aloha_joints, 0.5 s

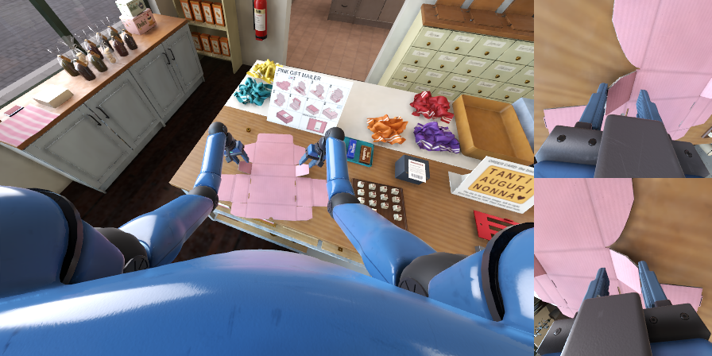R joints 2 31 61 20 -93 -2, 617 -160 60, 0 35 -94, 1 -94 -35, 47. L joints 3 30 63 20 -94 -2, 613 171 60, 1 -34 -94, 1 -94 34, 46. Torso joints 680. Base. Camera 94 5 828, 48 3 -88, 7 -100 0
[0.059, 0.526, 1.100, 0.351, -1.636, -0.026, 0.49, 0.041, 0.545, 1.068, 0.355, -1.625, -0.032, 0.50, 0.680, 0.000, 0.000, 0.000]

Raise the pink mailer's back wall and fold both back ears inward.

[0.124, 0.540, 1.072, 0.581, -1.666, -0.074, 0.47, 0.104, 0.564, 1.033, 0.578, -1.661, -0.083, 0.48, 0.679, 0.000, 0.000, 0.000]
